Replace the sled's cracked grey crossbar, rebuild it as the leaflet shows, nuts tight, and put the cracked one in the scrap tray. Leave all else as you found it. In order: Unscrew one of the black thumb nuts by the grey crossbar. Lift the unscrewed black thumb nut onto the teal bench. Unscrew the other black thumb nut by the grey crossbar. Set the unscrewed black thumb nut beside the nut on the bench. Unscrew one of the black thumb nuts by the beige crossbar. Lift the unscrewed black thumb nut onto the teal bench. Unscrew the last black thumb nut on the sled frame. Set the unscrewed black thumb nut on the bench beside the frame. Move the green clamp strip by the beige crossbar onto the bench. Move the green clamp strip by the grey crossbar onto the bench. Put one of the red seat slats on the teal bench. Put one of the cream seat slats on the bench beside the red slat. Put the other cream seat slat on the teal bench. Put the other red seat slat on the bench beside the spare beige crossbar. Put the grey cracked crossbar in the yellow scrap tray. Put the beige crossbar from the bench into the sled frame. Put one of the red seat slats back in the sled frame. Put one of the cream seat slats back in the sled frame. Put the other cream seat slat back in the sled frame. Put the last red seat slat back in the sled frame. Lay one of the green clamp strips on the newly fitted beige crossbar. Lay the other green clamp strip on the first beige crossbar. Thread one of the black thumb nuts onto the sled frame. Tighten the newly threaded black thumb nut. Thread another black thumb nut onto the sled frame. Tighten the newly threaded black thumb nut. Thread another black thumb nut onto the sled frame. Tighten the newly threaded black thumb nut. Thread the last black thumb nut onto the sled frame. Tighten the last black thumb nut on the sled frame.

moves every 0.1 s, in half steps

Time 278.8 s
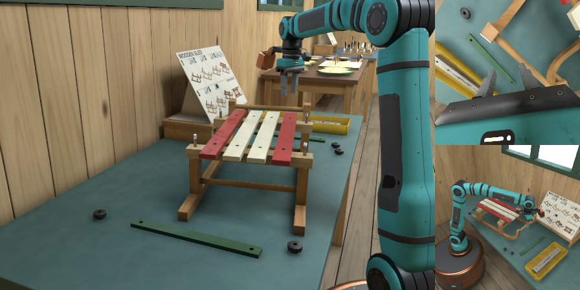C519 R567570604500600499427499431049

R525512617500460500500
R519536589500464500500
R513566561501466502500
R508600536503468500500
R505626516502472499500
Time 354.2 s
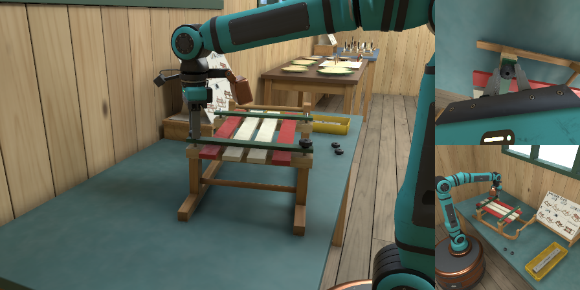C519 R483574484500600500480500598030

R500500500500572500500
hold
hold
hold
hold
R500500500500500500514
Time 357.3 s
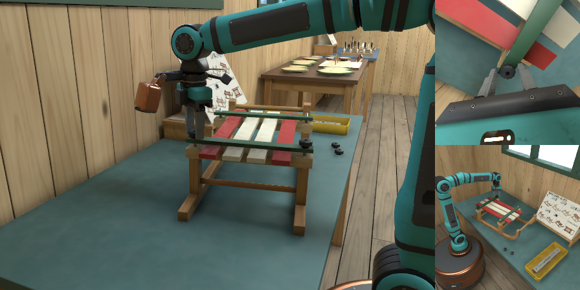C519 R484574484500600500557500418044

R503498499500372500500
R501498499500376500500
R502498499500386500500
R502498499499410498500
R502498500500448498500
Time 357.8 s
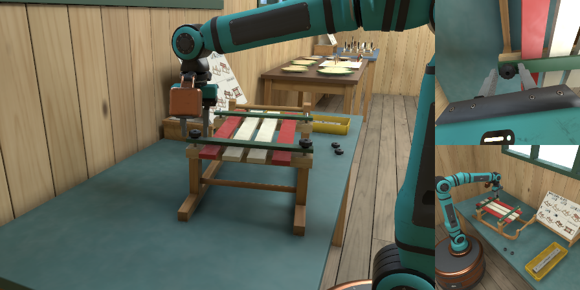C519 R484574484500600500600500496044

hold
R502498498500496500500
hold
hold
R502498500500500500460
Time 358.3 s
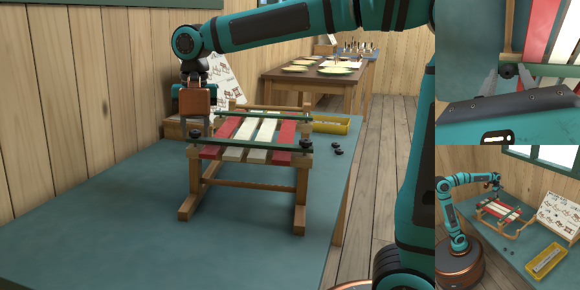C519 R484574484500600500600500505044

R500498500500500500460
R500498500500500500461
hold
R502498500500514500500
R502498500500544500500
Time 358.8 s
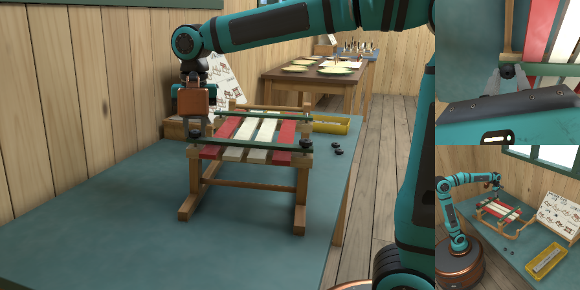C519 R484574484500600500600500500031

R502498500500578500500
R502498500500604500500
R502498500500620500500
R502498499500626500500
R502498499500628500500
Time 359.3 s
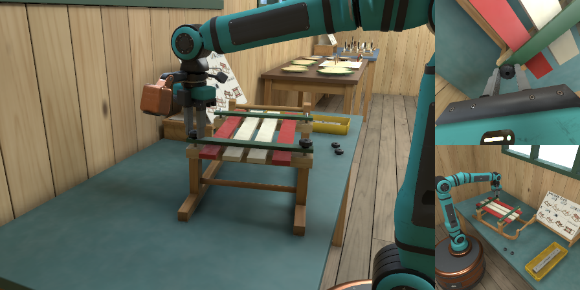C519 R484574484500600500565500424031

R501498499500628500500
R503498500500630500500
R502498501500630500500
R502498500500628500500
R502498500500628500500
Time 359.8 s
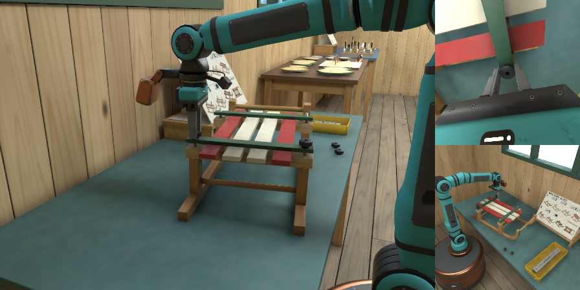C519 R484574484500600500470500405031

R502498500500628500500
R502498499500630500500
R502498499500628500500
R501498499500628500500
R503498499500628500500
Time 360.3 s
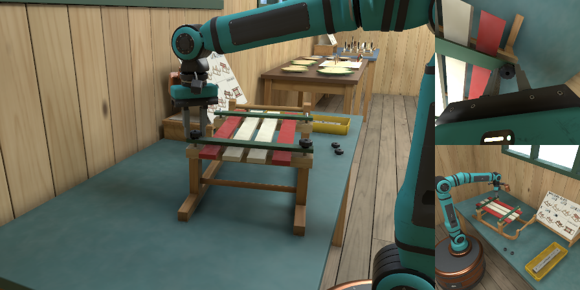C519 R484574484500600500403500476031

R502498501500630500500
R502498500500630500500
R502498500500628500500
R502498499500628500500
R502500499500628500500
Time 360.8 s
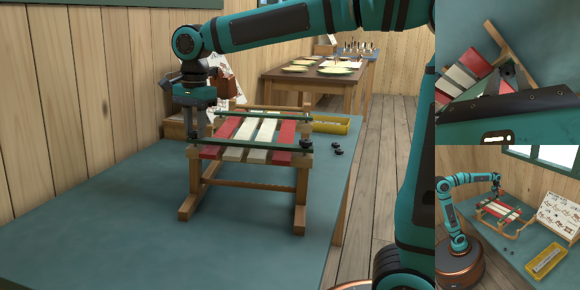C519 R484574484500600500429500570031

R502500499500630500500
R503500500500624500500
R502500501500614500500
R502500501500590500500
R502498500500554500500
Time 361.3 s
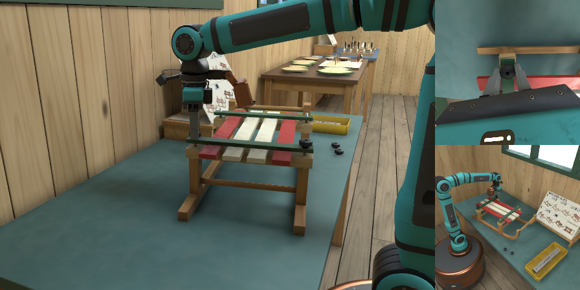C519 R484574484500600500508500600031

hold
hold
hold
R502498500500500500513
hold
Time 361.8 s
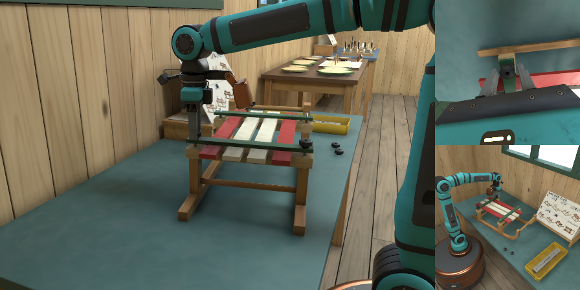C519 R484574484500600500512500599044

hold
hold
R502498498500498500500
R502498498500472500500
R502498500500440500500
R502498500500406500500
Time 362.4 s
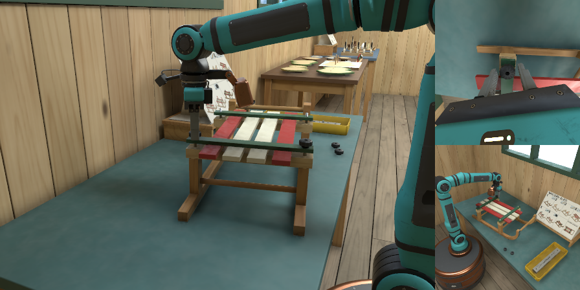C519 R484574484500600500489500599044

R502498500500386500500
R500498498500376500500
R501498498500372500500
R501498498502370501500
R503498500501370501500
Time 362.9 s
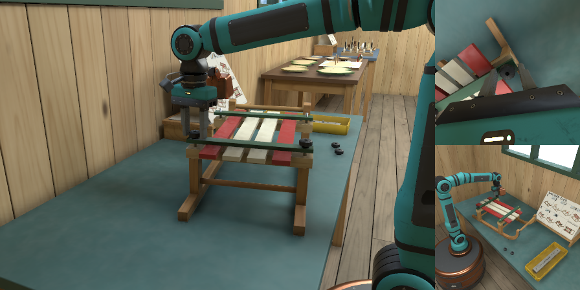C519 R484574484500600500411500546044

R502496499501372502500
R502496499500372500500
R502498500500372500500
R502498500500372502500
R502498499500372502500
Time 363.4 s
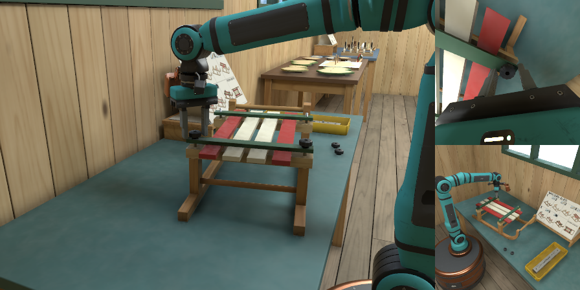C519 R484574484500600500414500448044

R503496499499372502500
R501498498500372500500
R501498499500372500500
R502498499500370500500
R502498499501370502500
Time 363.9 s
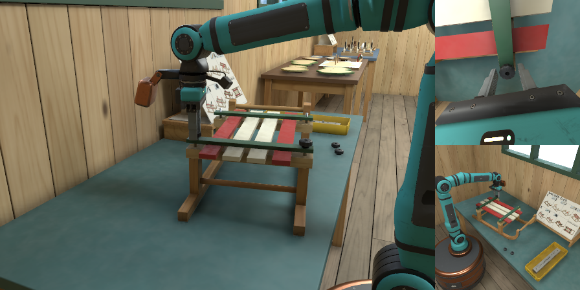C519 R484574484500600500499500400044

R502498500500372502500
R502498500500372500500
R502496501498372499500
R500496500498372499500
R501498498500372500500
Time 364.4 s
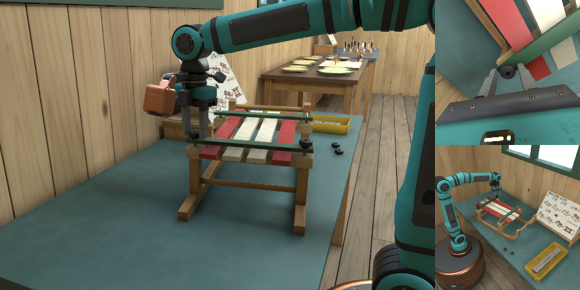C519 R484574484500600500585500447044

R502498499500382500500
R502498499500394500500
R502498499500428500500
hold
hold
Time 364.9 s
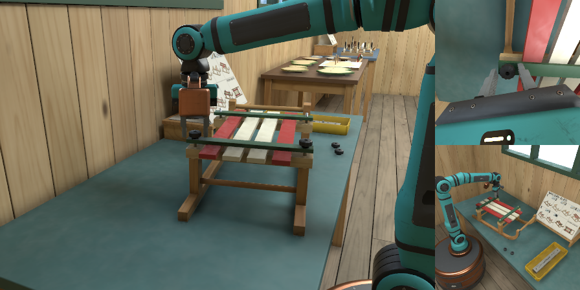C519 R484574484499600500600501505044

hold
hold
R502498500500500500460
R502496500500500500460
R502496500500500500460
R502496498500500500490
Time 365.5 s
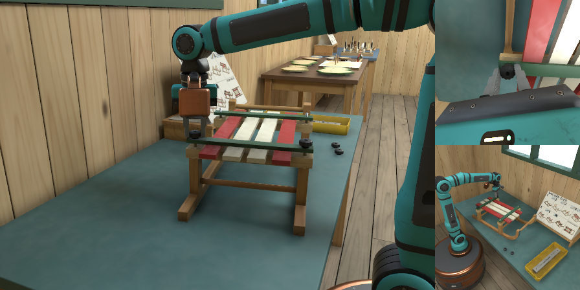C519 R484574484500600500600500505030

R502496498500512500490
R502498498500542500490
R502498498500578500500
R502498498500606500500
R502498500500620500500
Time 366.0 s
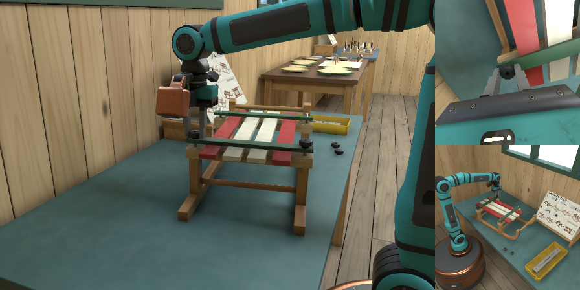C519 R484574484500600500594500465030

R502498499500626500500
R502498499500628500500
R501498499499628501500
R501498498499628502500
R501498498498630499500
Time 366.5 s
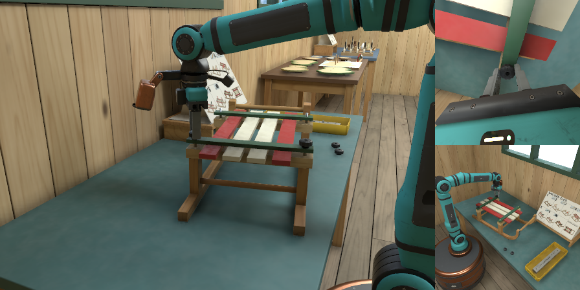C519 R484574484500600500521500402030

R500498500498630500500
R500498500500630500500
R500498500500628502500
R500498500501628502500
R500498500501628502500
